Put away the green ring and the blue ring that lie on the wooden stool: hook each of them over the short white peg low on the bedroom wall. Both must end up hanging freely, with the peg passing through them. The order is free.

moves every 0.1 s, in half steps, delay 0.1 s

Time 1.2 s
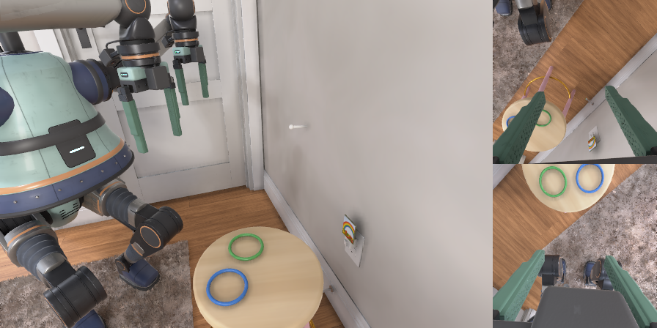C527 R457552372500600500447500415080e401494329 L465549444501600500552499585080e445496513

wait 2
L506500501498496500500
L514502501494490499500
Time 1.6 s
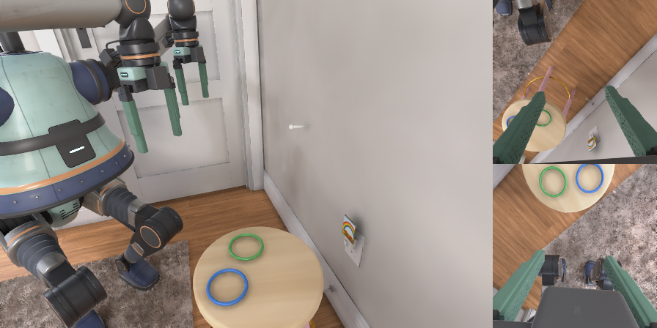C527 R457552372500600500447500415080e401494329 L465549444501600500552500585080e445496513

L522502502490484499500
L530504503488478501500
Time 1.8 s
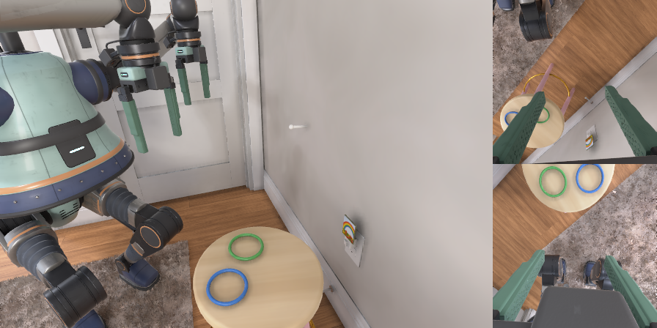C527 R457552372500600500447500415080e401494329 L467549445501600497548502588080e445498514

L538506504486472501500
L544512506484468502500
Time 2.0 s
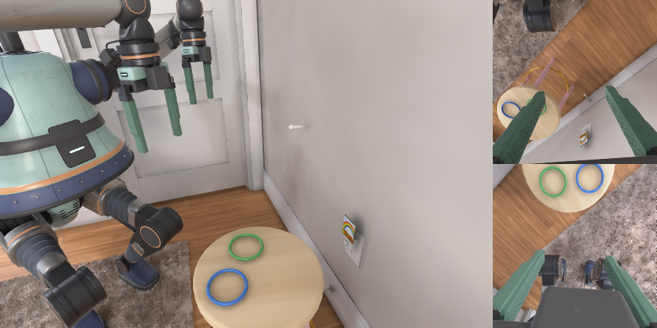C527 R457552372500600500447500415080e401494329 L470549445501600492540507592080e446501516

L550516507480462504500
L556524507479458506500
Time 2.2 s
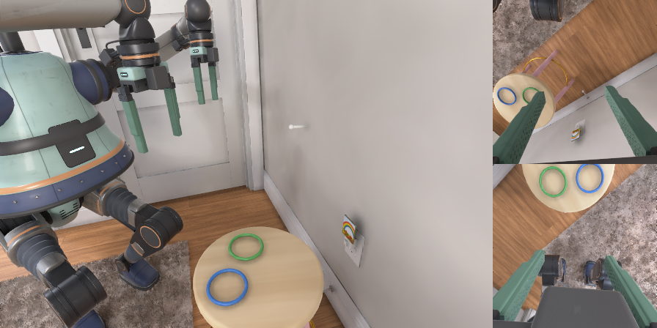C527 R457552372500600500447500415080e401494329 L475551446501599486527513595080e446506518

L558532507479454508500
L558540503479452512500
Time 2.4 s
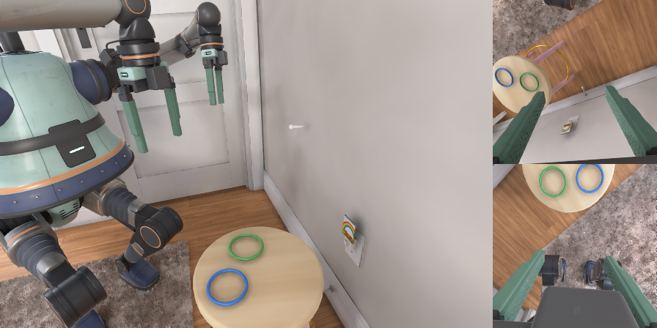C527 R457552372500600500447500415080e400494329 L481554447501598478511522597080e447514520

L558552499478452516500
L557562491480452518500e515594489
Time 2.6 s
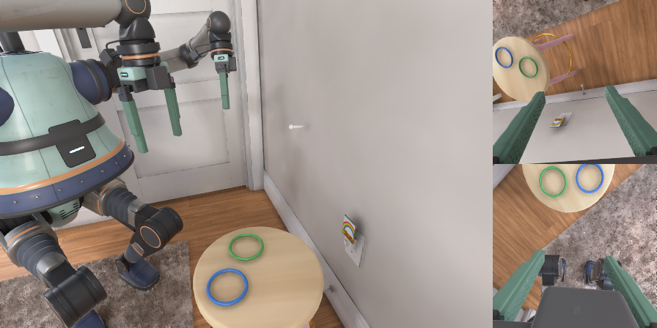C527 R457552372501600500447500415080e400494329 L489560447501595468487532594080e449528520

L552572481482452520500e518602478
L545578468486454525500e521600466
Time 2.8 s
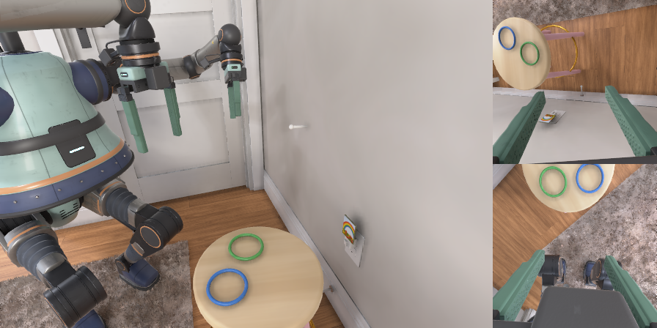C527 R457552372501600500447500415080e400494329 L494566446500593463472536589080e450534520

L536588457487458527500e522596454
L528590442491462527500e521590444
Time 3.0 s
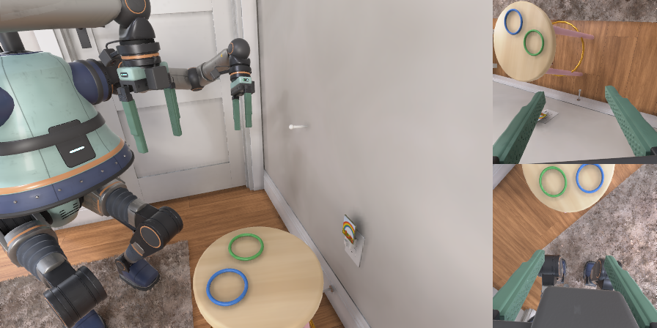C527 R457552372501600500447500415080e400494329 L498575443497591458454536581080e452545516

L517588427493466528500e520584434
L508586414497468528500e521576426
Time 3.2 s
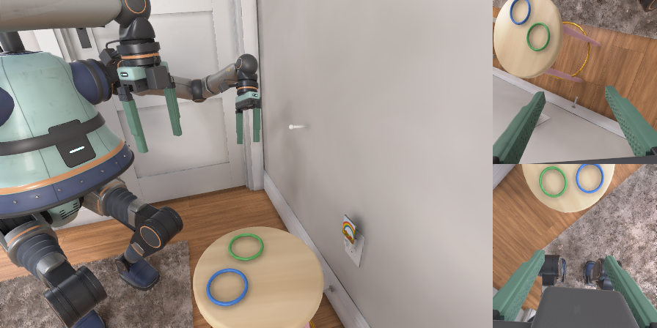C527 R457552372501600500447500415080e400494329 L501585436493589454439533572080e454555510

L499582407502474526500e520568419
L489574399504478524500e518558413
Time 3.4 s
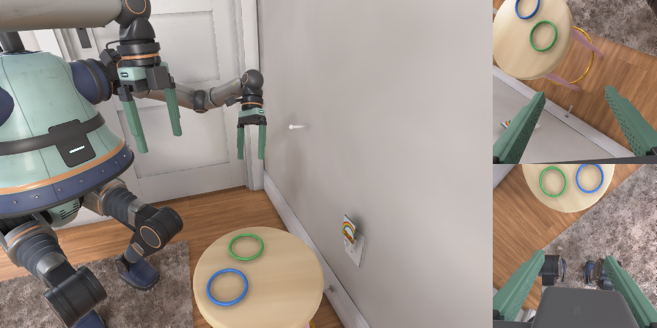C527 R457552372500600500447500415080e401494329 L501595426489588453428526565080e457563502

L482562396504482520500e514548415
L476554395506486519500e512540413
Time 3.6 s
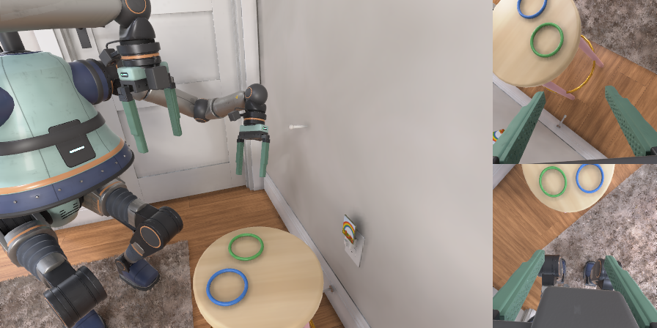C527 R457552372500600500447500415080e401494329 L500603415484587454422518560080e459570492

L471546399509490515500e510530415
L469536405509492511500e505520422
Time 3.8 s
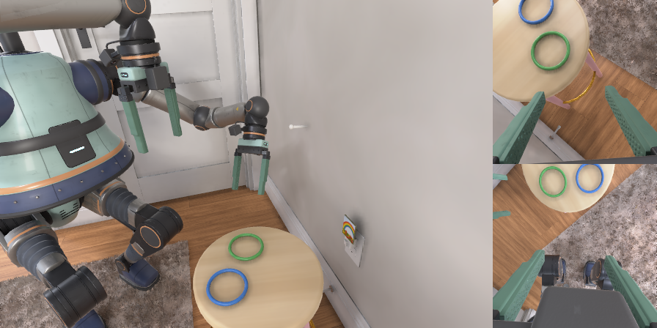C527 R457552372500600500447500415080e401494329 L497609404480587455418510556080e460574482

L468528415509492507500e503514430
L469520423508494505500e502512436
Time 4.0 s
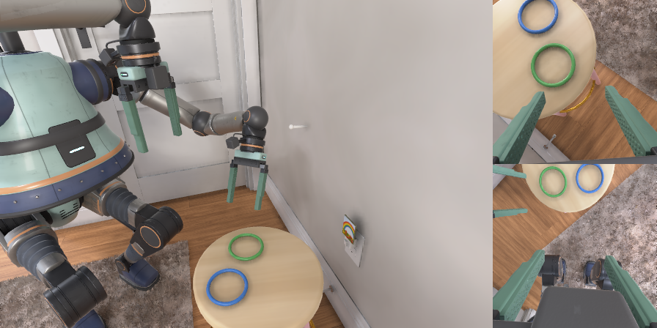C527 R457552372500600500447500415080e401494329 L493613391478588459416504554080e462577469

L472514433506496503500e499508444
L475510445506498501500
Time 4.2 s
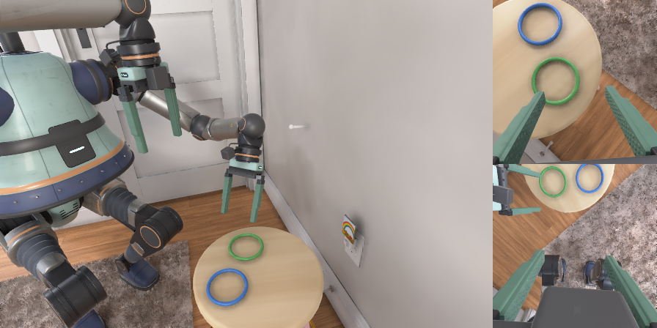C527 R457552372500600500447500415080e401494329 L490614386478589460415502553080e462577466

L480508458506498501500
L486506473
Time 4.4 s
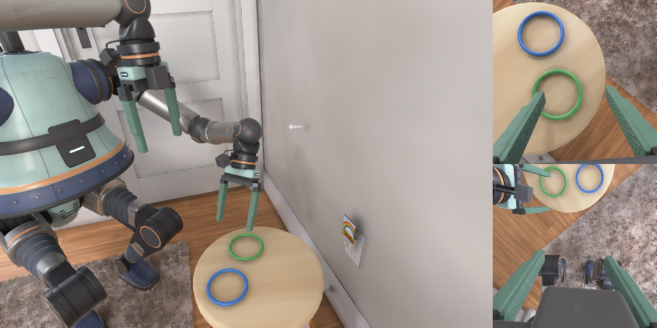C527 R457552372500600500447500415080e401494329 L488615380478590462415501552080e462578460

L493502485
L497500494500500500500
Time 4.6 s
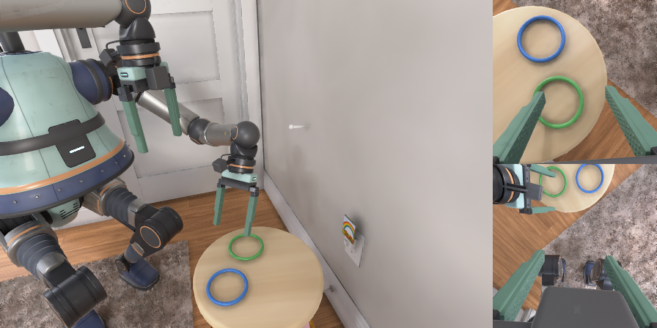C527 R457552372500600500447500415080e401494329 L487616378478590463414500552080e462578458

hold
hold
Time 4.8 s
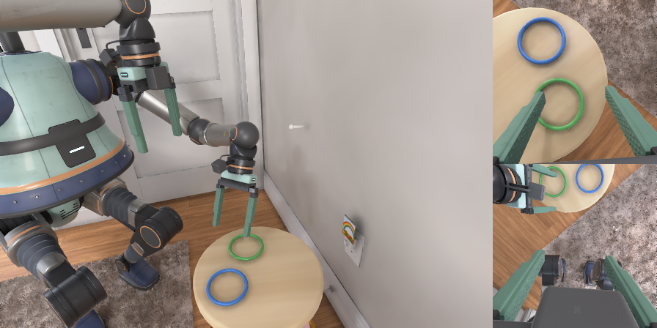C527 R457552372500600500447500415080e401494329 L486616377478590463414500552080e461578457

hold
L499514506500500500460
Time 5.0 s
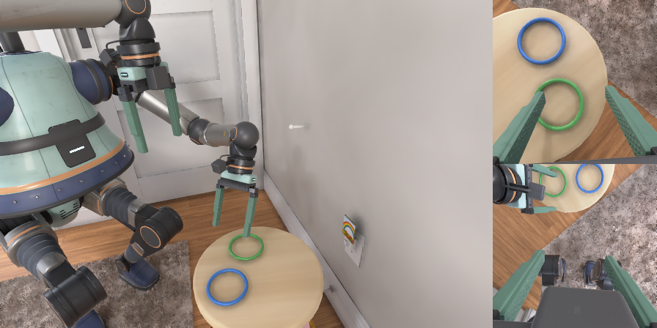C527 R457552372500600500447500415080e401494329 L486616377478590463414500552080e461578457

L499528510500500500460
L499536510500500500460
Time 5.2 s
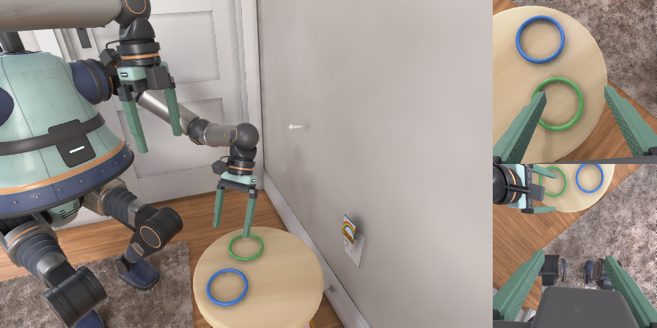C527 R457552372500600500447500415080e401494329 L486618378478590463414500552073e461578457

L499534508500500500467
L499532506
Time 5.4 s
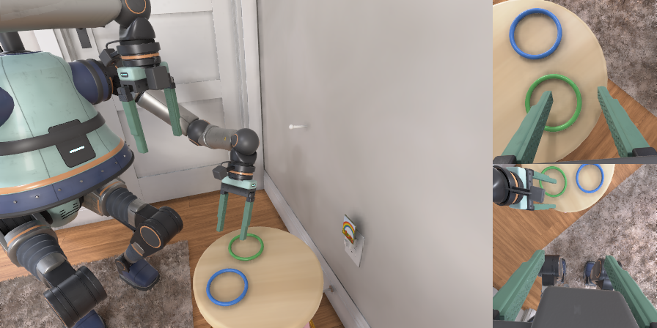C527 R457552372500600500447500415080e401494329 L486622379478590463415500552055e460579459

L501528506
L502522504
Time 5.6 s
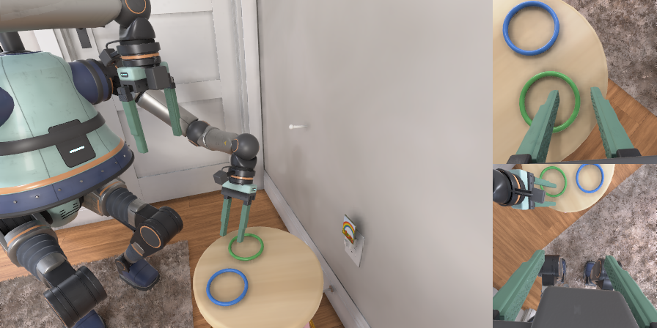C527 R457552372500600500447500415080e401494329 L486625379478590463414500552037e459580459

L500516502500500500464
L500510500
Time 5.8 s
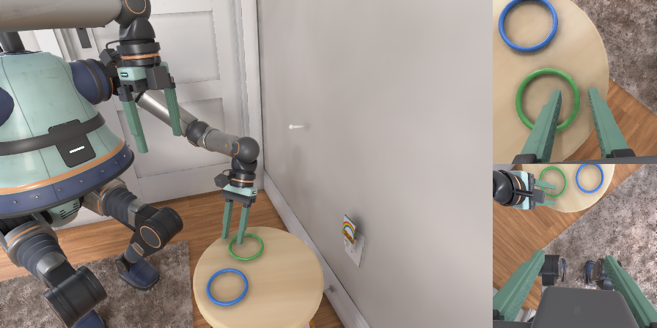C527 R457552372500600500447500415080e401494329 L486627380478590463415500552031e459581460

L500506500
L500504500
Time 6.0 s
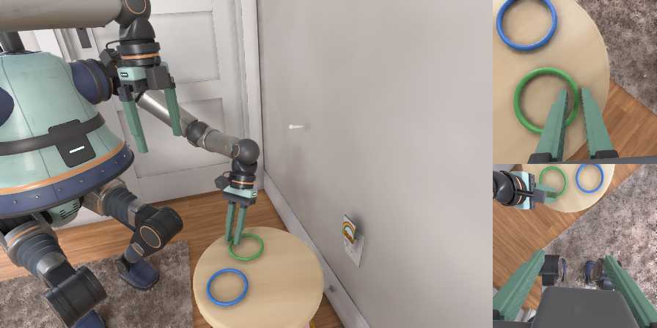C527 R457552372500600500447500415080e401494329 L486628380478590463414500552009e459581460

hold
hold
